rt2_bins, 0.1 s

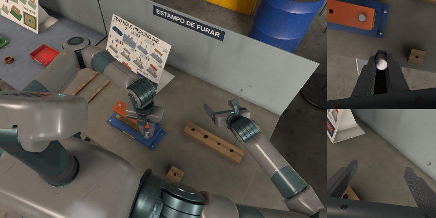R 606 -268 208, 71 42 -57, 51 -86 0, 100. L 375 -28 218, 0 0 -100, 12 -99 0, 24. Base. Camera -22 -252 1051, 52 20 -83, 34 -94 -1

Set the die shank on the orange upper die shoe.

0 128 128 128 128 128 128 56 141 144 127 128 128 149 233 128 128 128
